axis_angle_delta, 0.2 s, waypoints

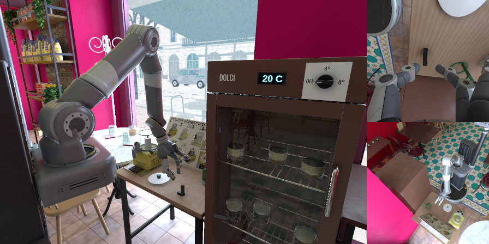R 517 114 116, 19 -28 -94, 90 43 5, 35, tips 0 -30 176, 30 124 158, 0 28 178, -30 124 158. Base. Camera -32 -650 639, 60 76 -26, 78 -62 -1

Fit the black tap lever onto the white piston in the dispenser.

position: 1.0 -2.7 -1.7; rotation: -0.19 0.20 -0.96 2.7; gripper: 3.5; thumb: 0.0 0.0 0.0; index: 0.0 0.0 0.0; middle: 0.0 0.0 0.0; ring: 0.0 0.0 0.0
